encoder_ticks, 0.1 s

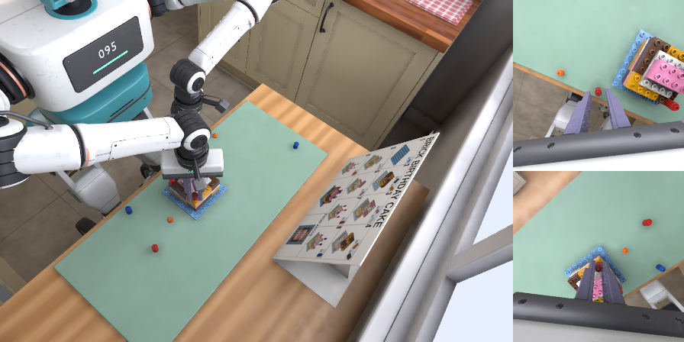R joints 118 18 -119 99 -65 68 117, 437 -63 90, 0 0 -100, -75 -67 0, 14. L joints 113 24 -113 125 -80 68 126, 315 69 54, 0 0 -100, 50 -86 0, 30. Torso joints 274. Base. Camera 723 -365 866, -22 50 -84, 82 56 12
3392,2251,691,3173,1310,2825,3384,14,3329,2318,766,3474,1138,2819,3479,30,274,0,0,2048

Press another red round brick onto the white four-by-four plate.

3382,2248,684,3176,1299,2813,3389,0,3310,2311,749,3473,1108,2804,3490,30,274,0,0,2048
